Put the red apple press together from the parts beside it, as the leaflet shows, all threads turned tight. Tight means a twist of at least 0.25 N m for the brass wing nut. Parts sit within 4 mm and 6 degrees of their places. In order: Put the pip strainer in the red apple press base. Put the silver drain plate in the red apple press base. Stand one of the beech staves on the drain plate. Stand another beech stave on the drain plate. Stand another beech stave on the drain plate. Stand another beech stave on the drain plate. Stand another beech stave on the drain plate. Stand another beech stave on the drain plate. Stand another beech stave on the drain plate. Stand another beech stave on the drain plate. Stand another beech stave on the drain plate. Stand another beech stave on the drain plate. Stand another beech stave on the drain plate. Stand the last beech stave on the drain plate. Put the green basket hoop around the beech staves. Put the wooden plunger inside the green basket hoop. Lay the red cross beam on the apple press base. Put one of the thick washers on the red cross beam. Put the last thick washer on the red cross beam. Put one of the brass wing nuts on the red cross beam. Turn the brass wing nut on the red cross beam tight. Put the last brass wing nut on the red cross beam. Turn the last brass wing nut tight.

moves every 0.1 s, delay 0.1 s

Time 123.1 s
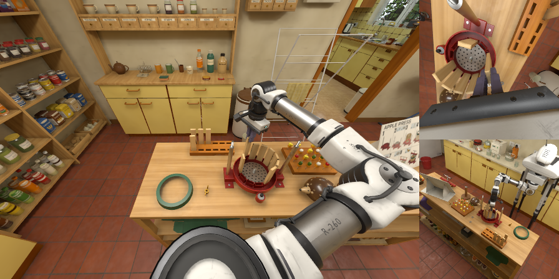C544 R550615368500600500451499587009e583566284 E500544

R500511500
R500505500
R500501500500500500500
hold
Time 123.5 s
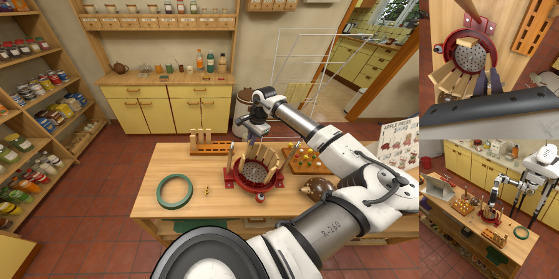C544 R550618368500600500450500587009e584567284 E500544

hold
R499506500
R499512499
R499517499
R500518500
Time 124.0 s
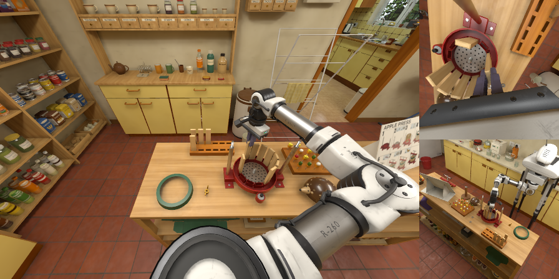C544 R550622367500600500450500587009e584569283 E500544

R500515500
R500511500
R500506500
R500503500
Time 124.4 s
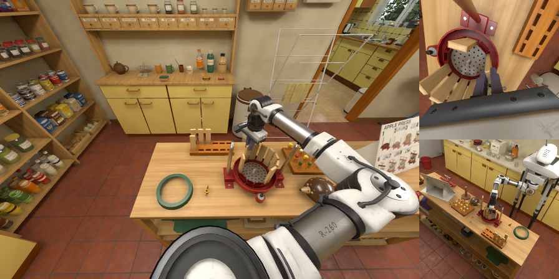C544 R550628367500600500450500587009e584572284 E500544

hold
hold
R500502500500500500515
hold
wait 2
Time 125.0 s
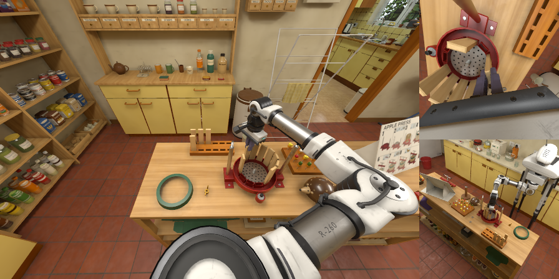C544 R550628367500600500450500587021e584572284 E500544

hold
hold
R500495500
R500489500
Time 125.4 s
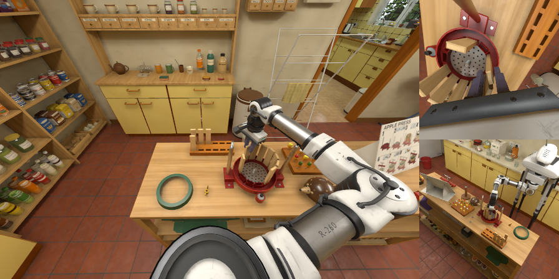C544 R550628367500600500450500587024e584572283 E500544

R500482500
R500476500
R492477507500502500500
R478482519500507500500
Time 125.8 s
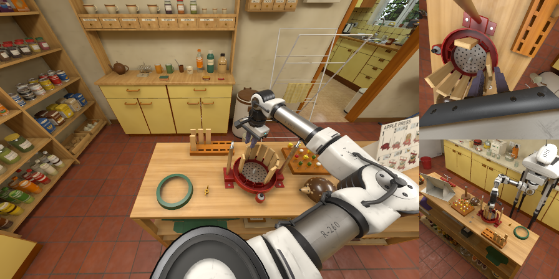C544 R549619369500600501452499587024e583567285 E500544

R466489529499510500503
R460493533499512500500
R457497535500513500500
R456499536501514500500
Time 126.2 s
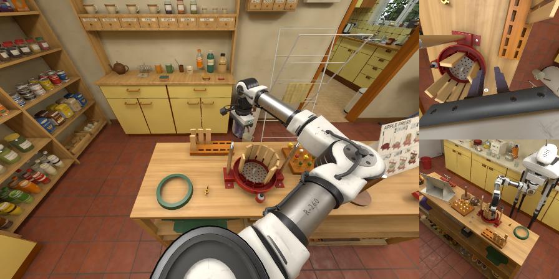C544 R532615382500600499467501595027e572564302 E500544

R456501537501513500500
R457502536500513500500
R459503535500513500500
R461505533501512500500
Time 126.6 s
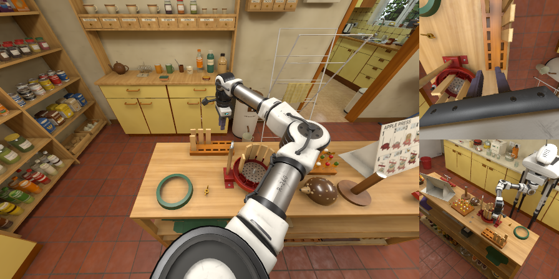C544 R513616398500600499487501599027e556564319 E500544

R466509528501510500500
R472514523501508500500
R482516515501506500500
R492516507
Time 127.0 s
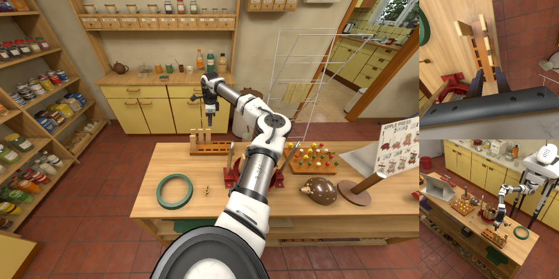C544 R501621408500600500500500600027e543567328 E500544

R499512502
R501507500
hold
R500501500
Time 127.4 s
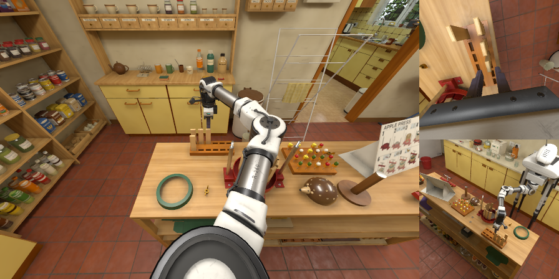C544 R501625409500600500500500600027e543569328 E500544

hold
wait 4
R500506499
R499513498
R499519499
